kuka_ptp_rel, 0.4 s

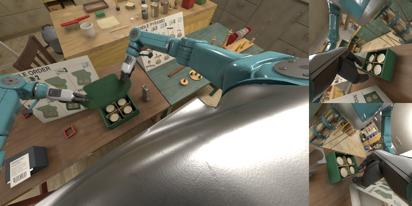R joints 64 24 -67 50 118 -86 -115, 491 -121 178, 5 35 -93, -59 77 26, 16, tips 15 24 124, 16 68 125, 6 43 74. L joints 59 21 -51 50 105 -92 -112, 490 117 179, 5 -36 -93, 59 76 -27, 19, tips 15 -23 124, 15 -70 126, 6 -44 74. Torso joints 462. Base. Camera 80 -36 649, 38 -26 -89, -56 -83 0

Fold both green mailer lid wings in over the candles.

R: PTP_REL {A1 -4.85, A2 7.35, A3 1.49, A4 15.08, A5 -1.69, A6 14.49, A7 13.01}
R: GRIP(16.9)
L: PTP_REL {A1 -6.09, A2 6.94, A3 0.50, A4 15.21, A5 -0.11, A6 13.76, A7 13.09}
L: GRIP(18.7)
SET_torso({t1 1.2})
